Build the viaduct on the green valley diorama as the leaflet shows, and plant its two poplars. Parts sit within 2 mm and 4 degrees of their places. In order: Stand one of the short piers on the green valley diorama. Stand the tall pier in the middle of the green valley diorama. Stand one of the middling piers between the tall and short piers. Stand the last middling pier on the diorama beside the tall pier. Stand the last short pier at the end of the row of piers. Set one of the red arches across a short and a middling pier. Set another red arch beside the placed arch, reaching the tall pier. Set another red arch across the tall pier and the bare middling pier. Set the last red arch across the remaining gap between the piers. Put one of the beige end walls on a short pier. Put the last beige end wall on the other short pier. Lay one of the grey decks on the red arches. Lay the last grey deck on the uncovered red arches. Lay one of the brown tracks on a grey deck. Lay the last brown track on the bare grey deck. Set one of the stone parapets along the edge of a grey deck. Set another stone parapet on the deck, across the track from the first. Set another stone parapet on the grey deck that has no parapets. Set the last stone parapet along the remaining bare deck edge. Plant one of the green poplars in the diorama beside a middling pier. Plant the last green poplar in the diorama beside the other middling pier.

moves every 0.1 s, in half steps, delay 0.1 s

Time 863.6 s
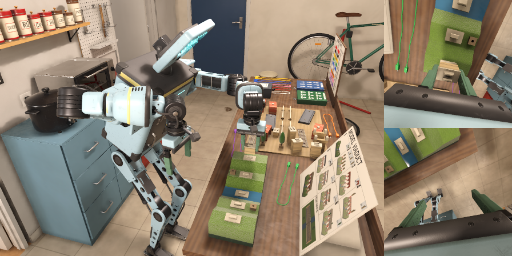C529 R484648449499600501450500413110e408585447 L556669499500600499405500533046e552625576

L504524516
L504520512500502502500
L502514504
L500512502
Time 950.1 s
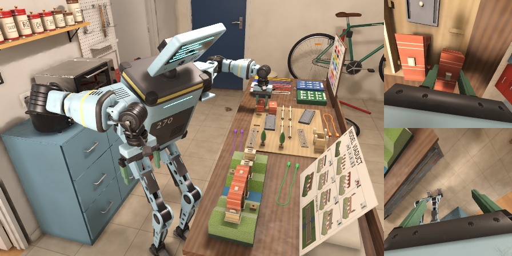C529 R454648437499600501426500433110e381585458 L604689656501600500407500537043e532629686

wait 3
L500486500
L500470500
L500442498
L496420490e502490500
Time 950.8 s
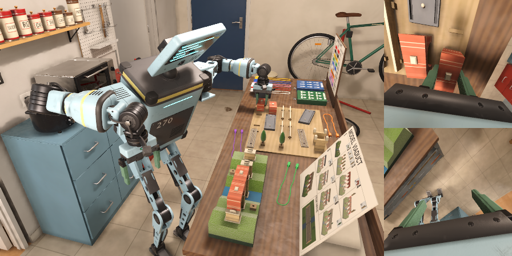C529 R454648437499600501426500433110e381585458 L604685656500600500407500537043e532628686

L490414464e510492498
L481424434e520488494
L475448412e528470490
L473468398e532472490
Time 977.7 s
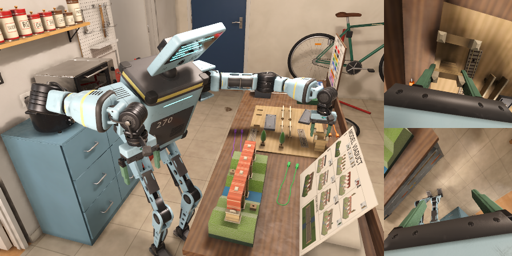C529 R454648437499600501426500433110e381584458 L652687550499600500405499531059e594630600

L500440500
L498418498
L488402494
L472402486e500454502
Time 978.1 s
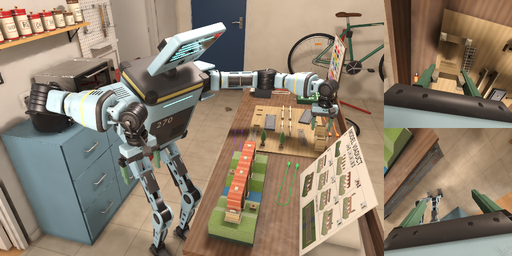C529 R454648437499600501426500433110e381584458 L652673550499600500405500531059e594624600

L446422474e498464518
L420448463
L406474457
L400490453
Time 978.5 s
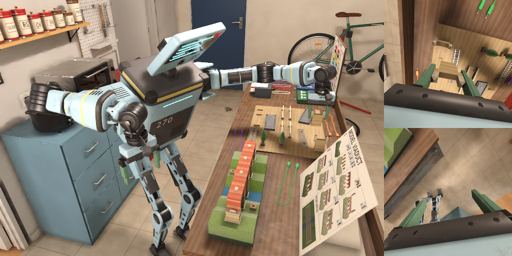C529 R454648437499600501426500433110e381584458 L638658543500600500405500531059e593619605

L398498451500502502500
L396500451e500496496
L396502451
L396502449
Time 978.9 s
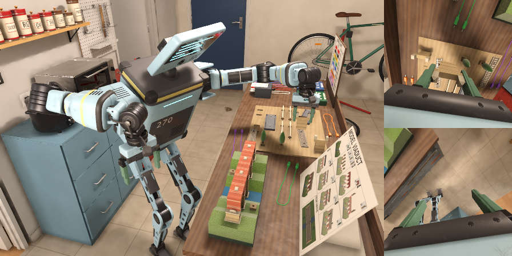C529 R454648437499600501426500433110e381584458 L616657534500600501405500532059e593619605

L396502449
L398500451500502500500
L398502451e496492458
Re500502500 L398502451
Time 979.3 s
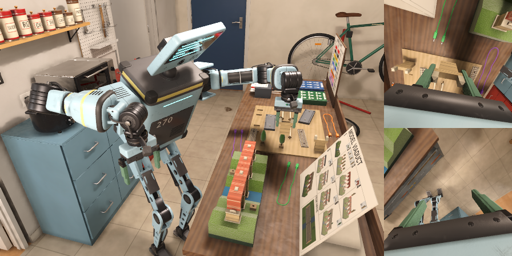C529 R454648437499600501426500433110e381584458 L594657523500600501405500532059e593619597

L398500451
L398502453e490492442
L404496455
L414500461500502500500
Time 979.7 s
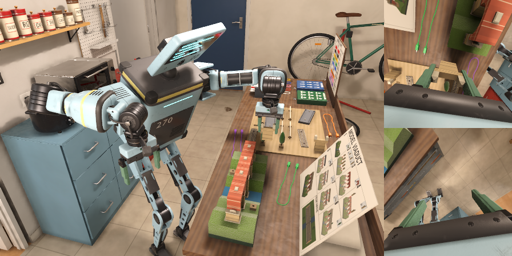C529 R454648437499600501426500433110e381584458 L572657513500600501405500532059e591617584

L434500469
L458500478
L478500490
L490500496
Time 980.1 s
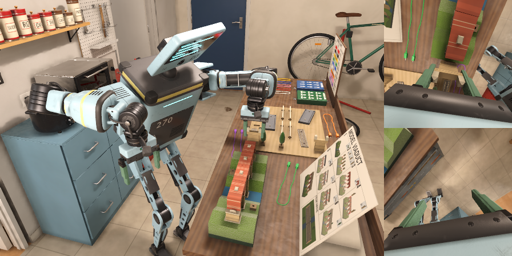C529 R454648437499600501426500433110e381584458 L559657507500600501406500533059e588617577

L496500498
hold
hold
hold
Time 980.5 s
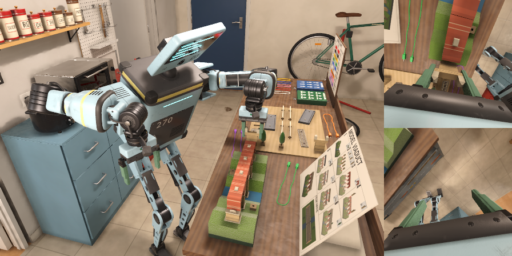C529 R454648437499600501426500433110e381584458 L559657507500600501406500533059e588617576

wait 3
L496502494500500502500
L494504488
L494508486498502502500
L494510488
L496510494
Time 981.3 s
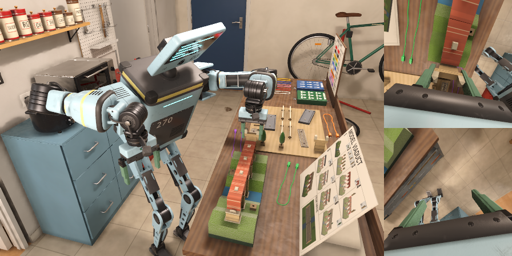C529 R454648437499600501426500433110e381584458 L558659505499600500406499534059e587618574

L498510498
L500512498
L500512498
L500512500
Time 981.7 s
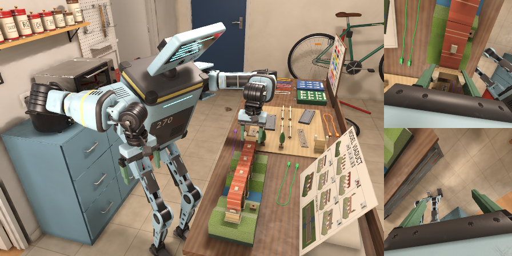C529 R454648437499600501426500433110e381584458 L557661504499600500406499534059e587619574

L500510500
hold
hold
L500502500500500500515
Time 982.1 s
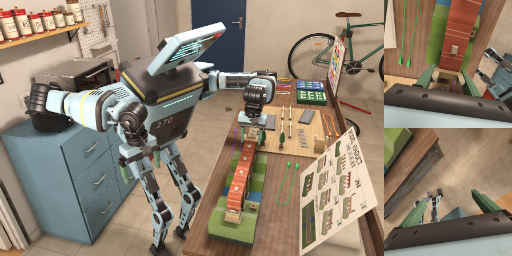C529 R454648437499600501426500433110e381584458 L557662504499600500406499534059e588620574

hold
hold
hold
L500498500
L500492500
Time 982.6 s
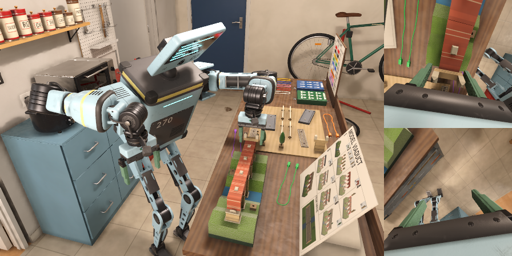C529 R454648437499600501426500433110e381584458 L557663504499600500406499534074e588620574

L500480500
L500462500e496476496
L500444498e494464496
L500438500
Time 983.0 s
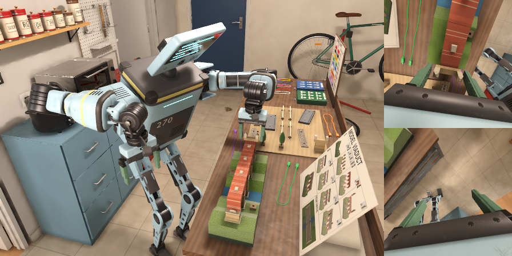C529 R454648437499600501426500433110e381585458 L557655504499600500406499534074e587616574

L498440500e492458496
L500456500e492460502
L500472500e494468504
L500488500
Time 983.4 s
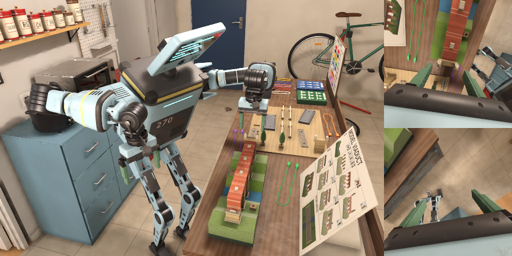C529 R454648437500600501426500433110e381584458 L557645504499600500406499534074e585608574

hold
hold
hold
B502497500
B505491500
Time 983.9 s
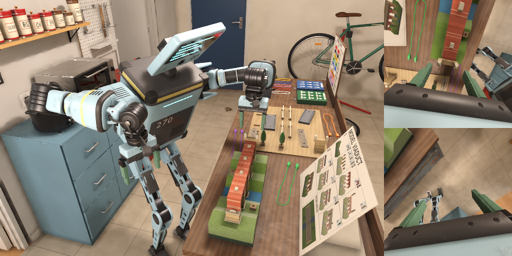C529 R454648437499600501426500433110e381584457 L557645504499600500406499534074e585607574

B508485500
L498500494 B512479500
B515475500
B517471500
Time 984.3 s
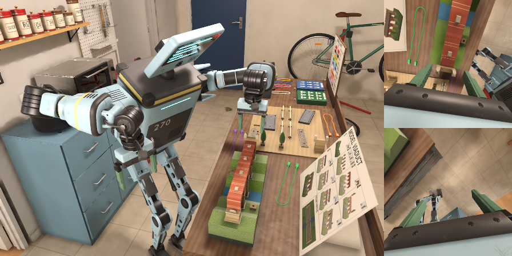C529 R451648427499600501426500433110e378584448 L554645494499600500406499534074e582607564

B518467500
B519465499
B520465499
B520465500
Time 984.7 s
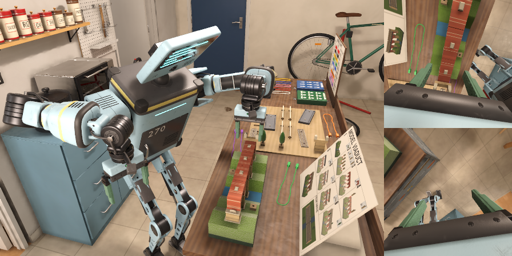C529 R445648411500600501426500433110e372584433 L548645478499600500406499534074e577607548

B519466500
B518469500
B516473500
B513477500
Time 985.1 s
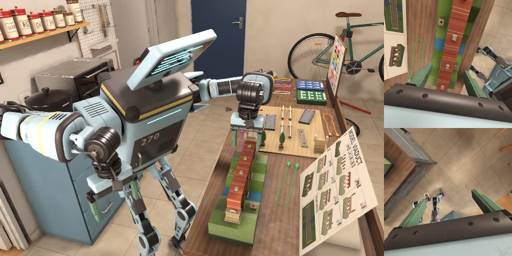C529 R441648396500600501426501433110e368584418 L544645463499600500406499534074e572607533

B510482500
B507487500
B504494500
hold
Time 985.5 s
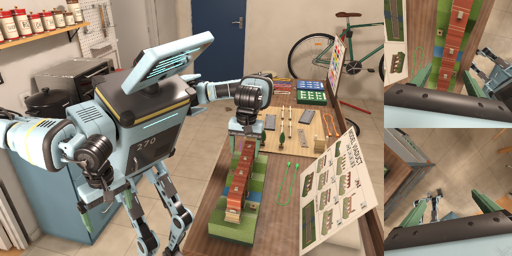C529 R439649389500600501426501433110e365584411 L541645456499600500406499534074e570607527

hold
hold
hold
hold
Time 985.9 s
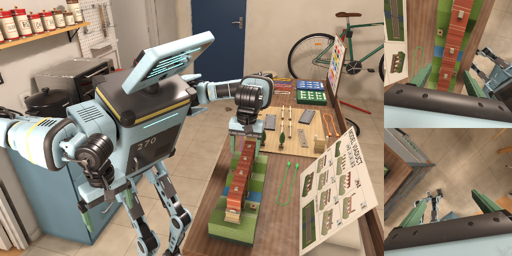C529 R439648390499600501426500433110e366584411 L542645457499600500406499534074e570607527

hold
hold
L510502508
L522506516
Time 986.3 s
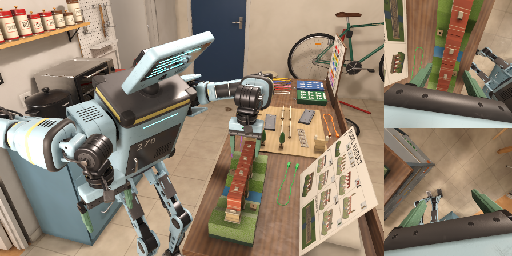C529 R439648390499600501426500433110e366584411 L543645457499600500406499534074e571607528

L544512532
L562518547
L576522557
L583522561500498500500e521518576
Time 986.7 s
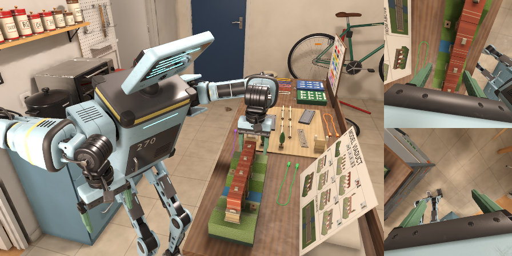C529 R439648390500600501426500433110e366584411 L555648466499600500406499534074e575612539

L585522563e517512580
L585524563
L585524563
L585522563
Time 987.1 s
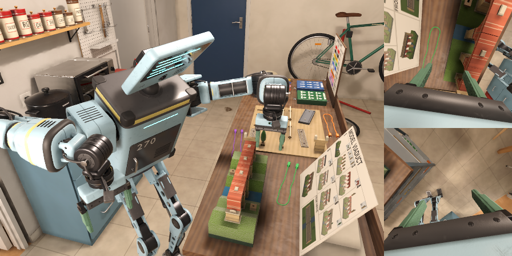C529 R439648390500600501426500433110e366585411 L573653480499600499406499533074e578615555

L587524563
L585524563502498498500
L585524563e496508550
L585522563
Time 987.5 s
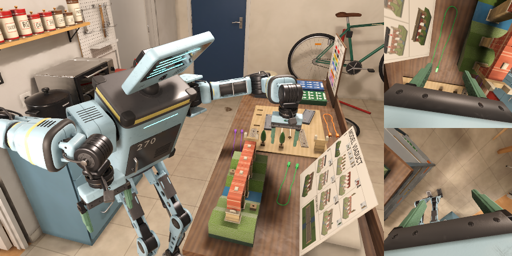C529 R439648390500600501426500433110e366585411 L592659493499600500405499533074e578619568

L585522563
L585524563
L585524563
L585524563500498498500
